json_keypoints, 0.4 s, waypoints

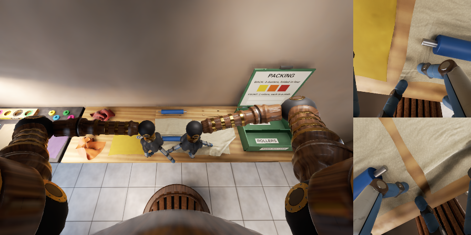R 425 -84 18, 1 0 -100, -98 -17 -1, 25, tips 0 -23 179, 144 0 159, 0 21 178, -146 0 157. L 427 141 19, 1 -1 -100, 83 -56 1, 35, tips 0 28 180, 144 0 160, 0 -27 179, -146 0 158. Base. Head 0 56. Camera 107 0 872, 56 0 -83, 0 -100 0
{"right": {"points": [423.3, -84.3, 138.3, 446.9, -79.9, 18.6, 403.0, -87.6, 18.0], "thumb": [0.0, -22.9, 179.2], "index": [144.4, 0.0, 159.1], "middle": [0.2, 21.3, 178.4], "ring": [-146.5, 0.0, 157.1]}, "left": {"points": [425.5, 141.8, 138.7, 449.6, 125.6, 19.1, 404.1, 156.3, 18.3], "thumb": [0.0, 27.6, 179.8], "index": [143.8, 0.0, 159.6], "middle": [0.3, -26.9, 178.7], "ring": [-145.8, 0.1, 157.6]}, "base": [0.0, 0.0, 0.000], "head": [-0.001, 0.978]}

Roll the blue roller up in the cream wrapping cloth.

{"right": {"points": [395.9, -84.6, 134.8, 420.2, -80.2, 14.9, 372.3, -88.7, 14.7], "thumb": [0.0, -23.2, 179.5], "index": [146.7, 0.0, 157.4], "middle": [-0.8, 26.2, 181.4], "ring": [-147.1, 0.0, 157.0]}, "left": {"points": [397.3, 141.3, 135.5, 419.5, 126.0, 15.4, 374.5, 156.5, 15.5], "thumb": [0.0, 25.6, 178.8], "index": [145.7, 0.0, 157.5], "middle": [-0.7, -28.0, 179.8], "ring": [-146.1, 0.1, 157.3]}}
